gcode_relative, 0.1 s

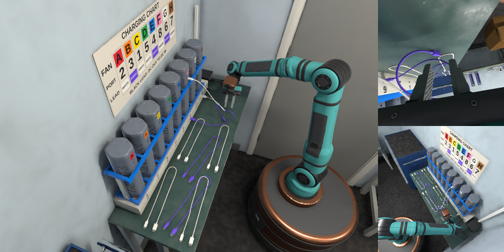R 618 -61 838, -21 75 -62, -97 -24 4, 27. Camera 308 947 1833, 33 -57 -75, -87 -50 0

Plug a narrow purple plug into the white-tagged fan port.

G91 G1 X2.3 Y9.0 Z-3.2 A0.4 B0.7 C1.1 S26.7
